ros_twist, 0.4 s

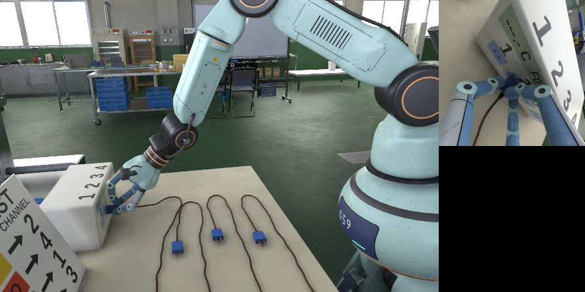R 623 -172 59, 70 -1 -72, 36 -86 36, 16, tips 0 -22 146, -3 -2 133, -18 14 146. Base. Camera 469 557 445, -15 -93 -32, -99 17 -2

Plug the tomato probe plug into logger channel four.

twist: {linear: {x: -0.014, y: -0.002, z: 0.003}, angular: {x: 0.00, y: 0.00, z: 0.00}}
gripper: {position: 0.018}
thumb: {thumb_x: 0.000, thumb_y: -0.003, thumb_z: 0.000}
index: {index_x: 0.000, index_y: 0.000, index_z: 0.000}
middle: {middle_x: -0.003, middle_y: 0.003, middle_z: 0.001}
cmd_vel: {linear: {x: -0.001, y: 0.000}, angular: {z: -0.001}}
